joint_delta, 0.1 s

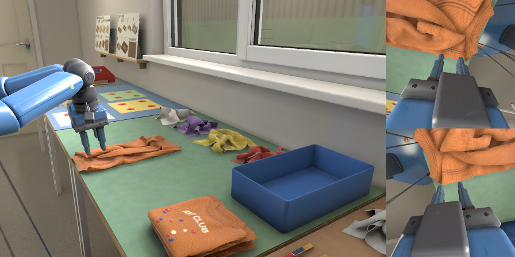R joints -26 -11 118 1 -100 -64, 356 -78 858, 10 7 -99, 99 -1 10, 36. L joints -29 -6 112 -1 -101 -61, 375 55 853, 9 -3 -100, -100 0 -9, 34. Torso joints 723. Base. Camera 140 -965 1209, 51 80 -32, 84 -54 0

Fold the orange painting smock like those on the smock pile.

R485502489496498514500 L492478520503505509503 B500500500
